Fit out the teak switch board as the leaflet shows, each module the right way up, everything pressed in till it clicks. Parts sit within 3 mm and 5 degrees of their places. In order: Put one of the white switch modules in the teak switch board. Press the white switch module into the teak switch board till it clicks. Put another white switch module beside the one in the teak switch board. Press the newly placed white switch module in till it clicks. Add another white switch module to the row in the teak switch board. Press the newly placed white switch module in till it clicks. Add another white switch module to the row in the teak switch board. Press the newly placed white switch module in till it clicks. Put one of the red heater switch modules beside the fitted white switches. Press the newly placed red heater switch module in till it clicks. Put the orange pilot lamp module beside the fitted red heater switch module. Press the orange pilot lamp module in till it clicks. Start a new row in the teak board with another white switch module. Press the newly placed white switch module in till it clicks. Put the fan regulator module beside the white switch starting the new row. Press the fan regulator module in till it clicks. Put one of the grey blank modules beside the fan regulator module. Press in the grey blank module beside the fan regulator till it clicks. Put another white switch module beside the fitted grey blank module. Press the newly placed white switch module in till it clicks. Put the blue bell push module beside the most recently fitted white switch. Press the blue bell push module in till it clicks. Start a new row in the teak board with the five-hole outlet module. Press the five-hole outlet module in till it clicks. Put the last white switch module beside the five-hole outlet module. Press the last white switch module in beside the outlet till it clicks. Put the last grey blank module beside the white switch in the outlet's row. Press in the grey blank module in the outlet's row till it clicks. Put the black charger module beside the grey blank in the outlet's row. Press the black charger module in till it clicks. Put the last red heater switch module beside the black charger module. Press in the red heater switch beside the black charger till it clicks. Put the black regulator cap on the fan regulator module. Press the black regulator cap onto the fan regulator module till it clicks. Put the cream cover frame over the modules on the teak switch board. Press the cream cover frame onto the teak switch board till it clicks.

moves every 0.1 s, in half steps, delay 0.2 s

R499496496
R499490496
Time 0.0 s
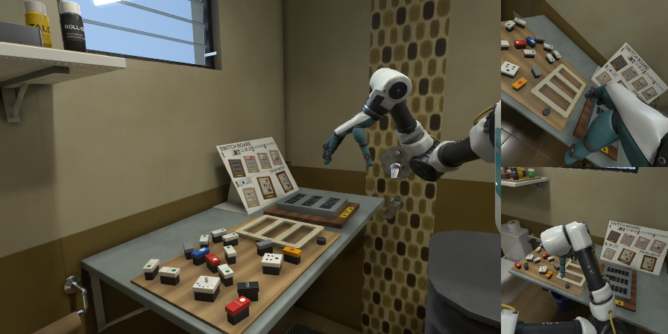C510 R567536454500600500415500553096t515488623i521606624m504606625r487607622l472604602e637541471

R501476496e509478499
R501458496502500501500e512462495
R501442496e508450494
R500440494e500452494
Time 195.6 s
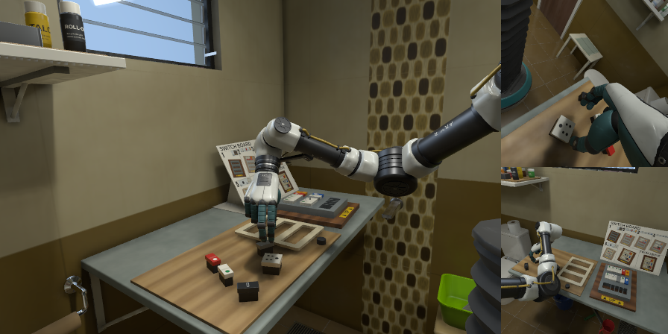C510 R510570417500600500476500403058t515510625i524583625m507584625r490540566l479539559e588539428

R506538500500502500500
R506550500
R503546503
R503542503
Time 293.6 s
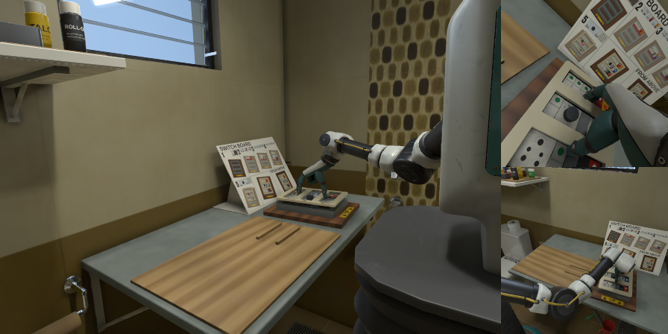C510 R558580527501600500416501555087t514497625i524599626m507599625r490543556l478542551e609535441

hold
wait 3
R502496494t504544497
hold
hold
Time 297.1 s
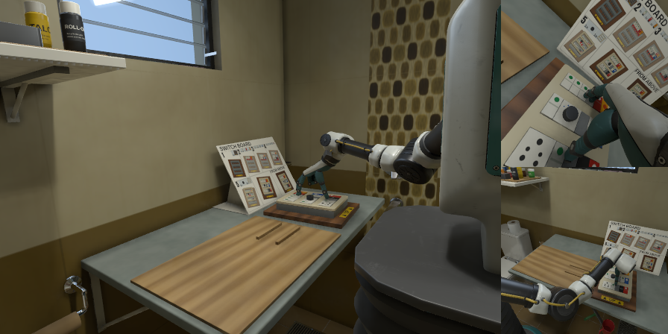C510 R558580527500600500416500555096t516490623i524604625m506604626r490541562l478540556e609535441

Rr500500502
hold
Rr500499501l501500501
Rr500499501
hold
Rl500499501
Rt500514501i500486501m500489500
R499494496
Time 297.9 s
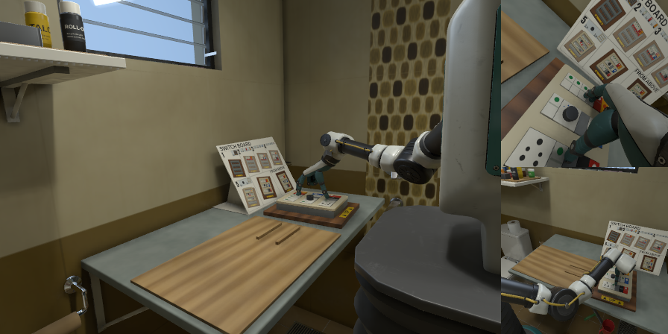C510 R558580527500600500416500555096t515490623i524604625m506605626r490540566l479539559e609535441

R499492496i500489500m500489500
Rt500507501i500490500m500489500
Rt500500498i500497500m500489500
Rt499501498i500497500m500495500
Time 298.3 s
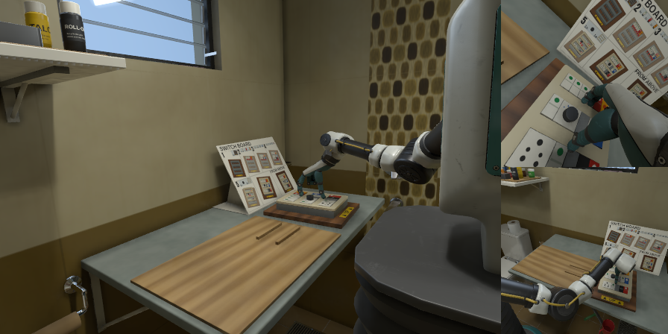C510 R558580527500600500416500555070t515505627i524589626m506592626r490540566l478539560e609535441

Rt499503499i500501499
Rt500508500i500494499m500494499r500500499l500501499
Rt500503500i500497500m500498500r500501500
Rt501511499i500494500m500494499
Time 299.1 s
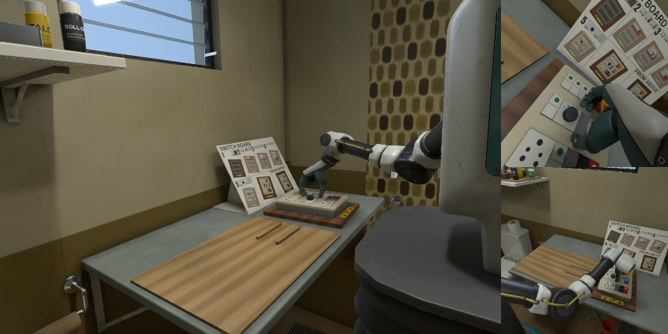C510 R558581527500600500416500555053t515513624i524581625m506581625r490540566l479539560e609535441

R501520496m500501500
R501526496499500502500
R501530496t499499500
R501536496
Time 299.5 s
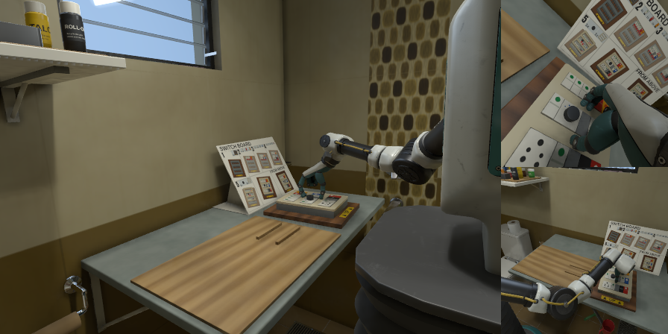C510 R558581527500600501416499555054t515512624i524582625m506581625r490540566l479539560e608535441

R501536496
R502536494
hold
Rm500501501
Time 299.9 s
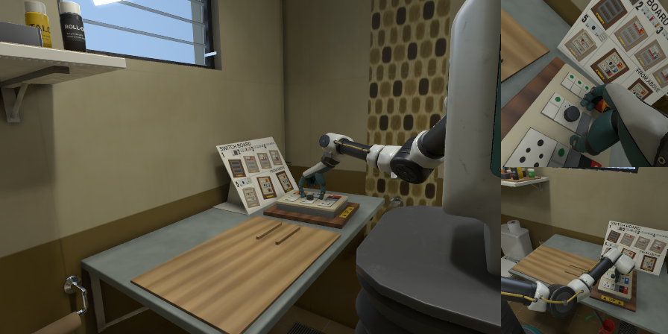C510 R558581527500600501416499555055t516512624i524582625m506582625r490540566l479539560e607535441

Ri500500501
R502532494t498499501
R502508494
R504480495
R507444498
R518408502t500499500
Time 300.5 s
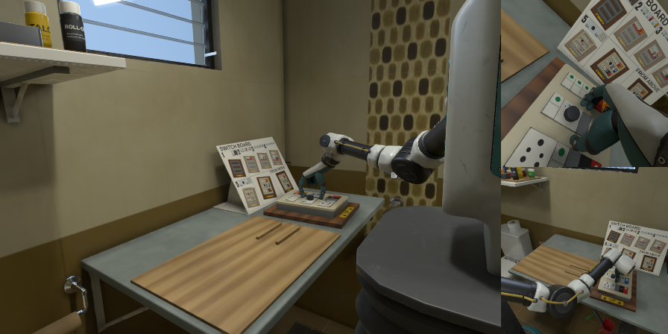C510 R558581527500600500416499555054t515513624i524583626m506583625r490540566l479539560e608535441

R546402507t501500500
R575416514m500499500
R596428523
R601434526
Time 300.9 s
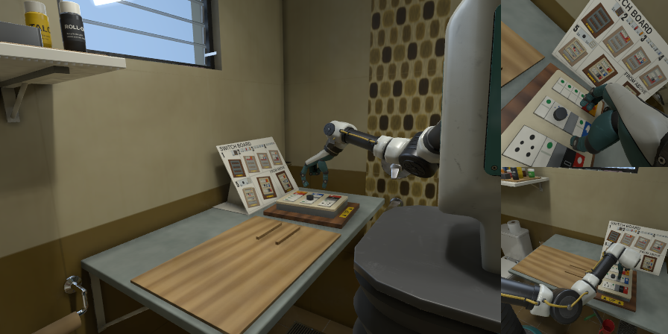C510 R562568528499600501416499555056t514511625i524582626m506583626r490540566l479539560e615530443

R599436526
R593438524
R579446517
R558458510
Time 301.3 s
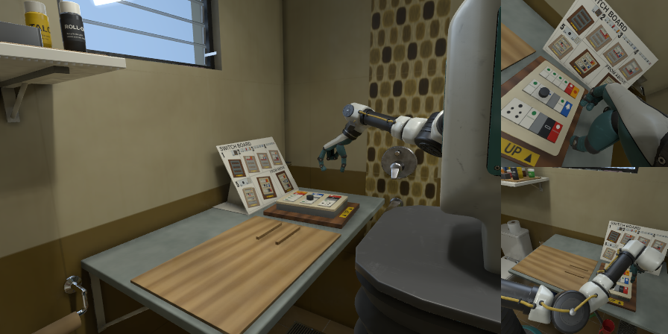C510 R581555534499600501416499555056t515511625i524582626m506582626r490540566l479539560e626518446

R533476502
hold
hold
hold
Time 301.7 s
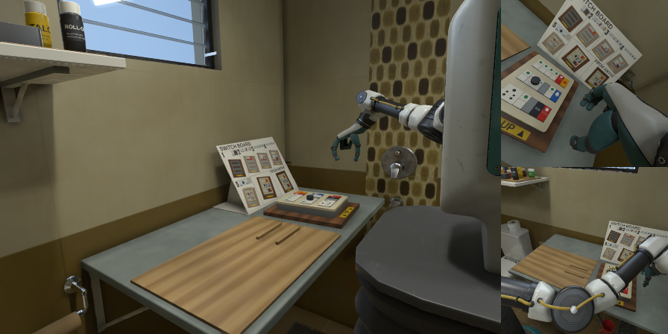C510 R594547537499600501416499555056t515511625i524582626m506582626r490540566l479539560e628511447

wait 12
R499496496
hold
hold
hold
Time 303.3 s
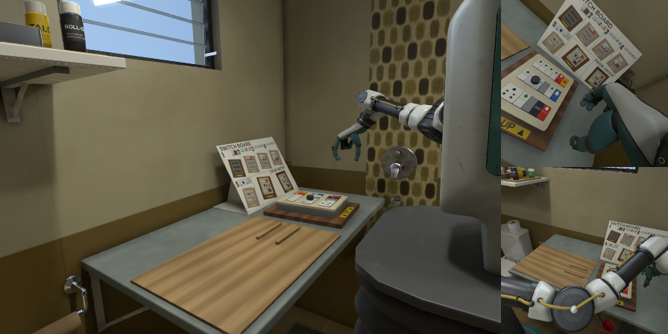C510 R594547537499600500416499555056t515511625i524582626m506582626r490540566l479539560e628511447

hold
hold
hold
hold
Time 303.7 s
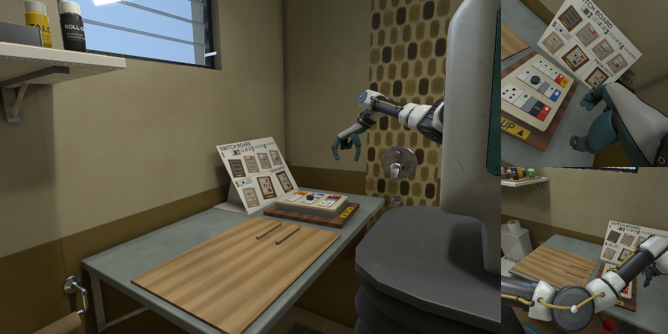C510 R594547537499600500416499555056t515511625i524582626m506582626r490540566l479539560e628511447

done
